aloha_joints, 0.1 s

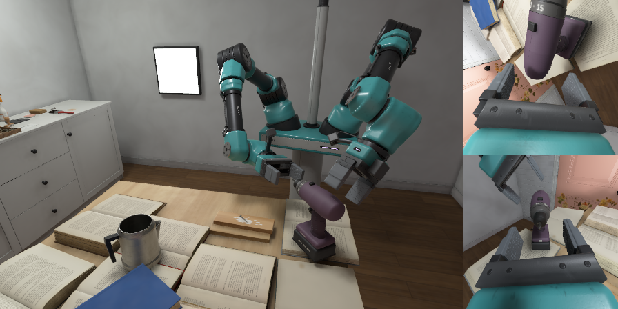R joints -6 62 83 124 51 7, 768 71 203, 65 76 1, 75 -64 18, 73. L joints -1 51 65 11 35 38, 845 222 237, 49 -41 -77, -59 50 -64, 86. Camera 1442 226 572, -82 -40 -40, -43 90 -2
[-0.025, 0.888, 1.143, 0.196, 0.607, 0.668, 0.91, -0.099, 1.074, 1.444, 2.162, 0.896, 0.114, 0.77]

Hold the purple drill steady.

[-0.027, 0.897, 1.133, 0.195, 0.606, 0.672, 0.91, -0.102, 1.077, 1.437, 2.162, 0.892, 0.118, 0.77]
